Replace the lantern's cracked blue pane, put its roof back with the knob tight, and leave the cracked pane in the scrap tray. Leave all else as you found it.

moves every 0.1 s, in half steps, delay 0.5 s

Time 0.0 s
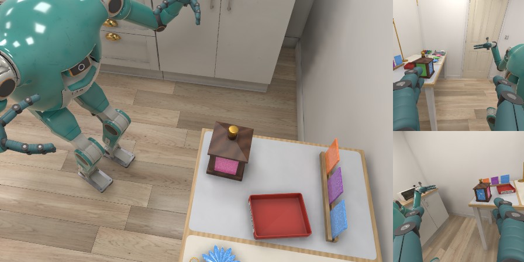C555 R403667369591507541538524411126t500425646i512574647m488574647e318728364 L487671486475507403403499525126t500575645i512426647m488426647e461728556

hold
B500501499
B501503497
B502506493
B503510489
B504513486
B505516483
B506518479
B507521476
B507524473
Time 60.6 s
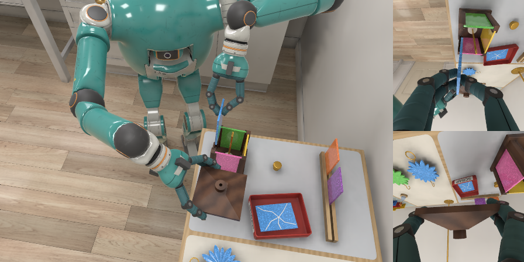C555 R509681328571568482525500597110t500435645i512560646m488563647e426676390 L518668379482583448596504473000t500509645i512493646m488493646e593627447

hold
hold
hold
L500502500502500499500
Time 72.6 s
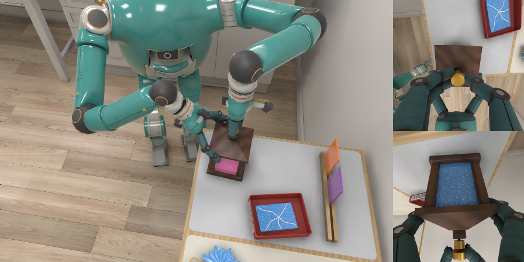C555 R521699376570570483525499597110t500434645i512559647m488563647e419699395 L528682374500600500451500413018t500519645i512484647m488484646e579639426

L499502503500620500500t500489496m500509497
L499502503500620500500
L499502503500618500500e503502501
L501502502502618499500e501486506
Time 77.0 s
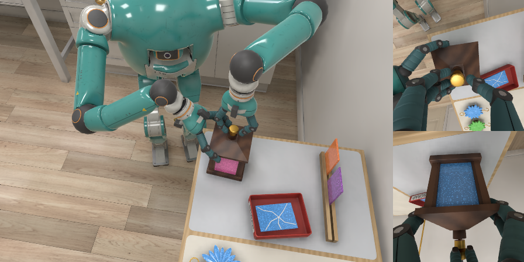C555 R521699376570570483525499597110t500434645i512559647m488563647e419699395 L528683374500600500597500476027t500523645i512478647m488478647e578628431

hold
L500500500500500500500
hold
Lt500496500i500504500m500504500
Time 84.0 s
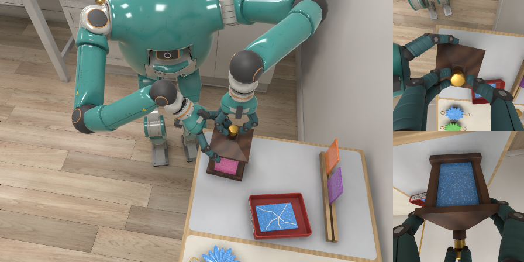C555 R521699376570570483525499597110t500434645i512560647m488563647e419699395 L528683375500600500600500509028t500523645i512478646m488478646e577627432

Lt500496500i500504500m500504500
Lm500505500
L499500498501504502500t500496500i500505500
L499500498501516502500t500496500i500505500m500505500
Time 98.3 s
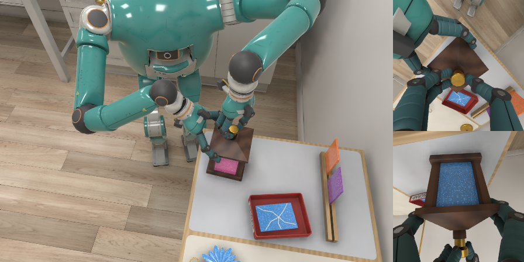C555 R521699376570570483525499597110t500434645i512560646m488563647e419699395 L528683375500600500588500548022t500520645i512481646m488481647e575623433

L499500498500610500500i500524490m500523490
L497500499500610500500
L500500500499610498500
L500500500499608498500
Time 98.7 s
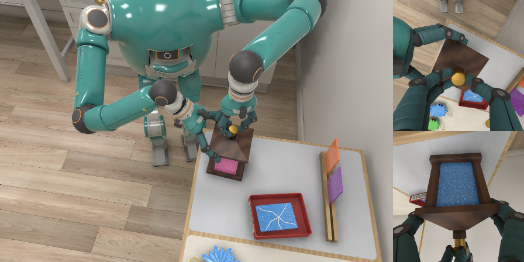C555 R521699376570570483525499597110t500434645i512560646m488563647e419699395 L528683374500600500600500498018t500518645i512482646m488484646e577627432

L500500500499610498500
L500500500500610500500e503510496
L500500500500610500500
L500500500499608498500
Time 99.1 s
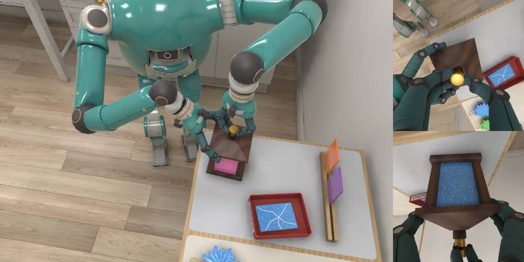C555 R521699376570570483525499597110t500435645i512560646m488563647e419699395 L528683374500600500567501426017t500517644i512483646m488484646e578630430

L500500500499608498500
L498500501499610498500
L500500500500610500500e502512495
L500500500500604500500
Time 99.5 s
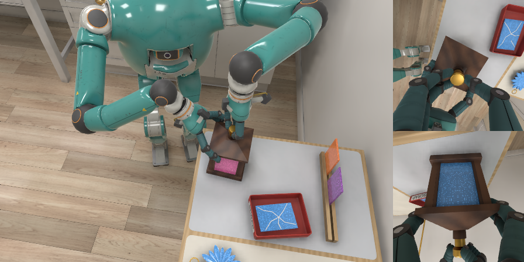C555 R521699376570570483525499597110t500435645i512560646m488563647e419699395 L528683374499600500503500400017t500517644i512483646m488484646e578632429

L500500500500572500500
L500500500500540500500
L499500498500524500500
L499500498500522500500
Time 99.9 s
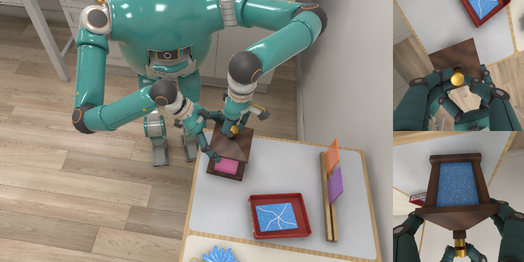C555 R521699376570570483525499597110t500435645i512560646m488563647e419699395 L528683374500600500430500429016t500517644i512483646m488484646e579636428

L500500500500520500500
L500500500500520500500
L500500500500520500500
L500500500500520500500
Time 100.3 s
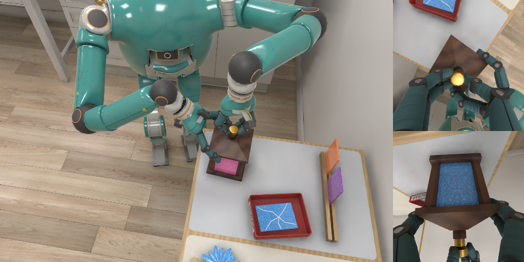C555 R521699376570570483525499597110t500435645i512560646m488563647e419699395 L528683375500600500403500475016t500517644i512483646m488484646e579637427

L500500500498520501500
L500500500498522501500
L500500500500522500500e497496499
L499500498500520500500
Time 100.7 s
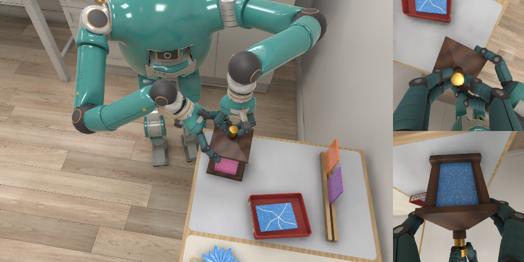C555 R521699376570570483525499597110t500434645i512560646m488563647e419699395 L528683375500600500400500491016t500517644i512483646m488484646e579638427

L497500499500520500500
L500500500500522500500t500472485i500524488m500522490
L500500500500522500500
L500500500500522500500
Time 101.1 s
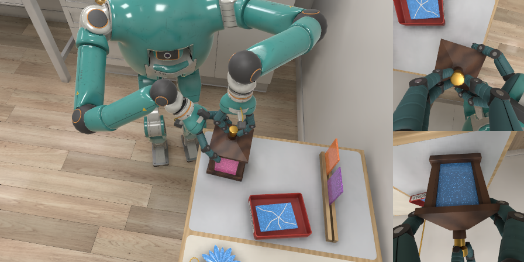C555 R521699376570570483525499597110t500434645i512560646m488563647e419699395 L528683375500600500400500508016t500517644i512483646m488485646e580638427

Rt500535503i500479503 L500500500500496500500
hold
hold
hold
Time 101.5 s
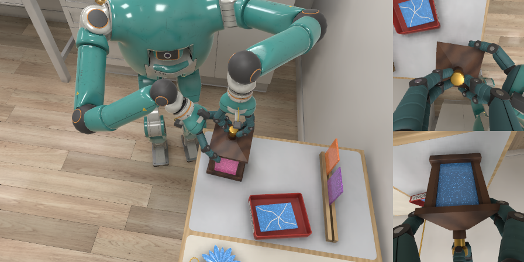C555 R521699376570570483526499597110t500434645i512560646m488563647e419699395 L528683375500600500402500520016t500517644i512483646m488484646e579638427

hold
R500500500500500500500t500525503i500485502m500481502 Lt500480491i500517493m500516494
Rt500507501i500495501m500494501 Lt500494498i500505499m500505499
Rt500499500i500501500m500501500 Lt500501500i500499500m500499500
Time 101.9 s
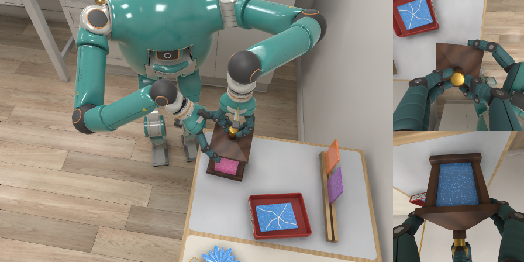C555 R521699376570570483525499597110t500434645i512560647m488563647e419699395 L528683375500600500402500522016t500517644i512483646m488484646e579639427

Rt500498500i500502500m500502500 L500498500t500502500i500498500m500498500
Rt500497501i500502501m500503501 L500482500t500503500i500497500m500497500
Rt500497501i500504501m500504501 L499462503497500499500t500504500i500496500m500495500
Rt500495501i500511500m500507500 L501438518480500502500t500513500i500487500m500486500
R498498501t500494500i500511500 L502426533462500502500t500521500i500480500m500478500
R490490503t500496500i500510499 L505436547449500503500t500519500i500480500m500480500
R476476506t500499500i500502500m500502500 L503454551446500505500t500513500m500486500
R459458509i500498501m500501500 L503470542455500504500e552490565
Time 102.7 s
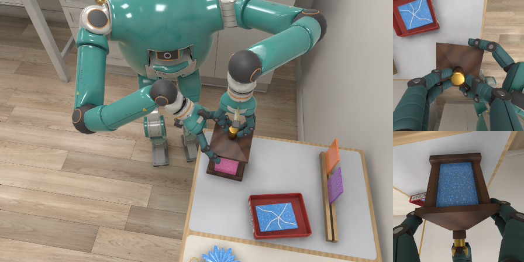C555 R521699376570570483525499597119t500430645i512565646m488567647e419699395 L528680375500600500403500522023t500521645i512480646m488481646e579637427

R445444512i500496501 L501480527468500504500
R437438514 L501490513485500501500
R439438513
R451452511
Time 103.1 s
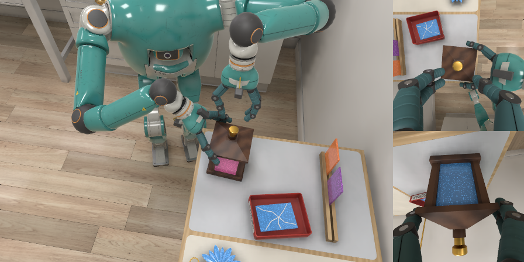C555 R520698377570570483525499597126t500424645i512577646m488573647e419699395 L528668380499597476403505522057t500538645i512464647m488464647e587633436

R468468508
R486484503
hold
hold
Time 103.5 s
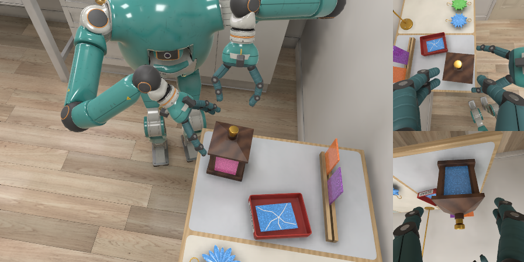C555 R510687379570570482525499597126t500424645i512574647m488574647e412694394 L528663386497588452402507520069t500544645i512457646m488457647e595631446

hold
hold
hold
hold
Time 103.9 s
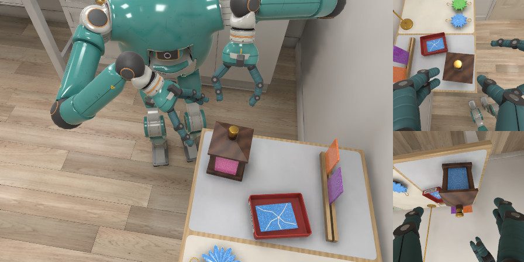C555 R502680381569570482525499597126t500424645i512574647m488574647e407690393 L528663386497588452402507520070t500544645i512457646m488457647e595631446

hold
hold
hold
hold
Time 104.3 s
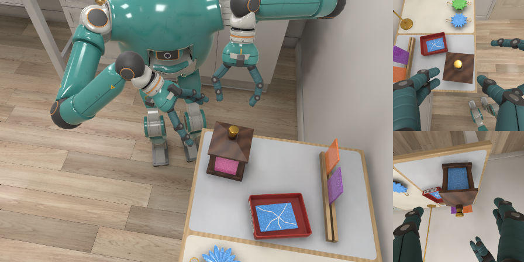C555 R502680381569570482525499597126t500424645i512574647m488574647e407690393 L529663386497588452402507520070t500544645i512457646m488457647e595631446

hold
hold
hold
hold
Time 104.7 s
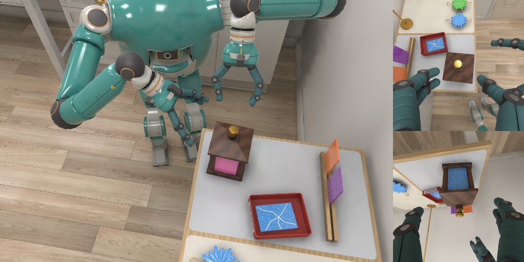C555 R502680381569570482525499597126t500424645i512574647m488574647e407690393 L529663386497588452402507520070t500544645i512457646m488457647e595631446

done
